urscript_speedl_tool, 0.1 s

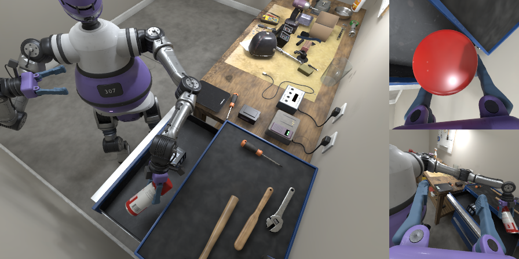R -456 569 555, 93 7 36, 36 1 -93, 100. L -122 794 216, -21 86 -46, 38 -36 -85, 66. Camera 1816, 3 85 53, 100 -4 0

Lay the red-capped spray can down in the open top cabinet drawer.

speedl(in_tool([0.000, 0.000, 0.000, 0.00, 0.00, 0.00]), a=5) # right
rq_move(0) # right
speedl(in_tool([-0.022, -0.079, 0.107, 0.00, -0.31, -0.66]), a=5) # left
rq_move(102) # left
